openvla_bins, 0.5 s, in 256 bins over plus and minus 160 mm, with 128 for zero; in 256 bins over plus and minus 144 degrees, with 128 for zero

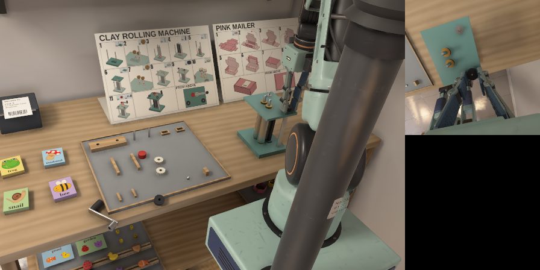R 263 -93 1087, -9 82 57, 90 -17 40, 25. Base. Camera 698, 9 -82 -57

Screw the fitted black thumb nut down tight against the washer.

127 128 128 123 172 159 0 128 128 128
